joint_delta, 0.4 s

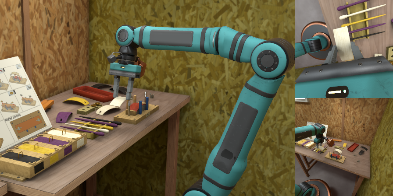R joints 24 -24 117 14 88 82, 397 -90 136, 7 23 -97, 96 -28 0, 43. Camera 78 1524 590, 13 -95 -27, -99 -14 3

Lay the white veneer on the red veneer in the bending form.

R653542474485518345495
